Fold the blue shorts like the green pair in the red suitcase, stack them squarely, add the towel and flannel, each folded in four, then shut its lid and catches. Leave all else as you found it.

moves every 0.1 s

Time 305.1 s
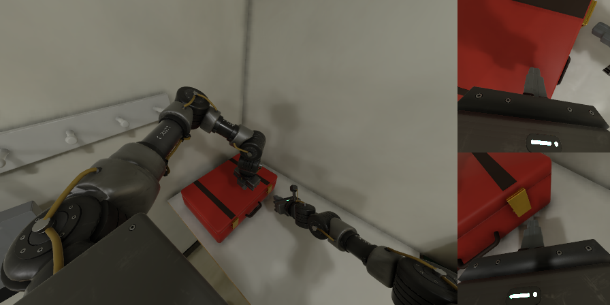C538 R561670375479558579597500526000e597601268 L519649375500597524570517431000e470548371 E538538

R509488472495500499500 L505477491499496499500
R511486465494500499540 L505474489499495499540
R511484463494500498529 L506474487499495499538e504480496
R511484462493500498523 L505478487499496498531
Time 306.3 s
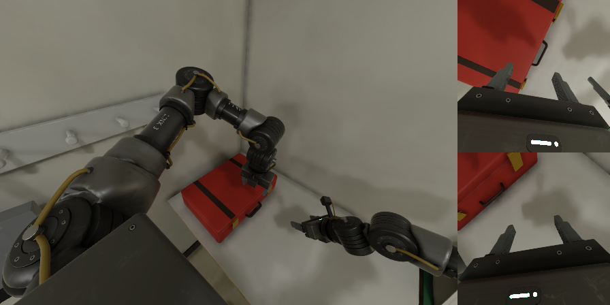C538 R574651332484580559597500526080e628576250 L527629357503598520583509445080e477534367 E538538

R513482463491500497500 L508492480498495498500e512485492
R513482463491500498506 L508493480499495498505e511491494
R514483463491500498500 L507493480499496498500
R513483463491500498504 L507493481499497498505
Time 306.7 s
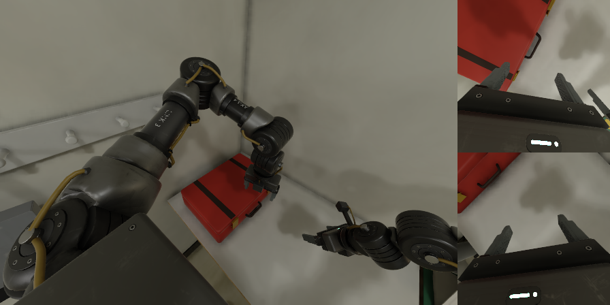C538 R579644317487586549597500526094e634565245 L530626349504598518586506450093e481529364 E538538

R513482463491500497500 L507493481499497498500
R513482462490500497505 L507493481499497499505
R513482462490500498500e506471488 L506494481499497499500
R513482462490500498505e506472486 L507494482499497498505
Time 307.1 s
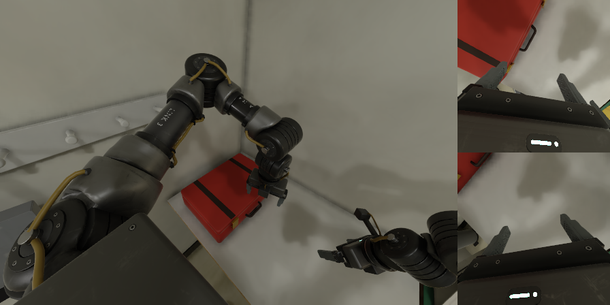C538 R584636302490592538597500526103e637555239 L532623341505598517589503454103e486527361 E538538

R513483462491500498500e505474485 L507495481499497498500
R513483463491500497500 L506495482499497499500
R511486470492500498500 L504496485499498499500
R507490479494500499500 L503497489499499499500
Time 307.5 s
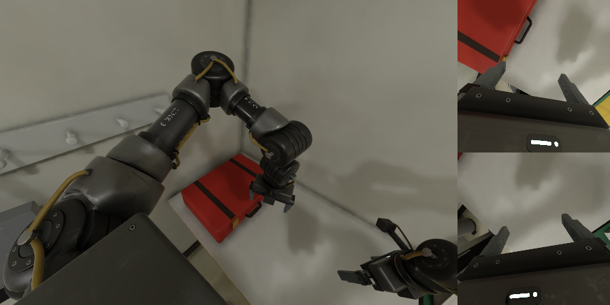C538 R589630288493596528596499526108e639546233 L535622334507598516590501457108e490526359 E538538

R503495489
hold
hold
L500500500
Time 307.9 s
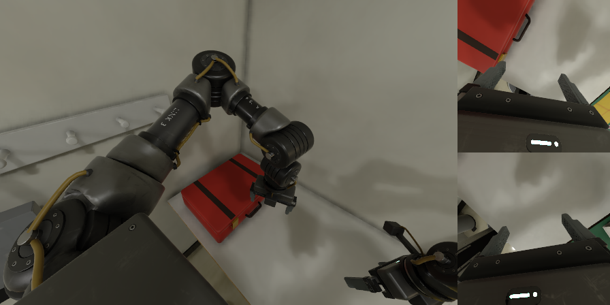C538 R590629285493597525597500526108e640544231 L535621333507598516590500457108e491525358 E538538

hold
hold
hold
hold
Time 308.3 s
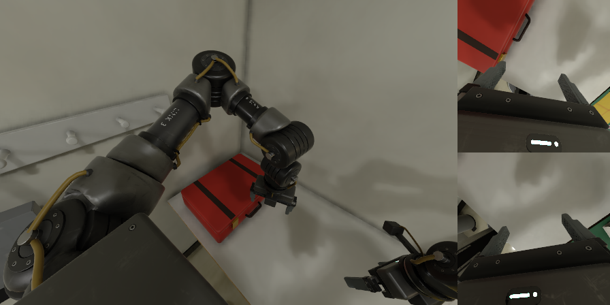C538 R590629285493597525597500526108e639544231 L535621333507599516590500457108e491525358 E538538

hold
R500500500
hold
hold
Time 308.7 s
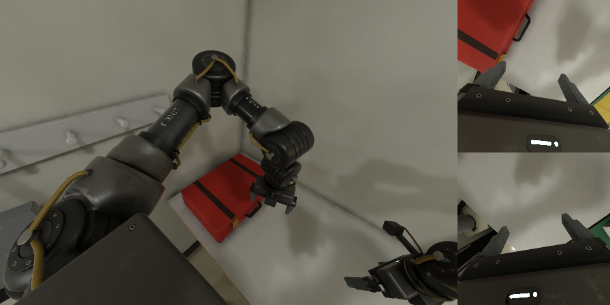C538 R590629285493597525597500526108e639544231 L535621333507599516590500457108e491525358 E538538

hold
hold
hold
hold
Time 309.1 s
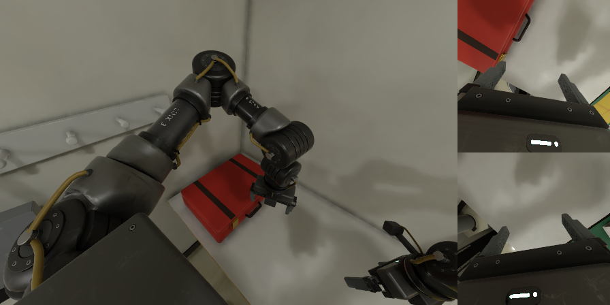C538 R590629285493597525597500526108e639544231 L535621333507599516590500457108e491525358 E538538

done
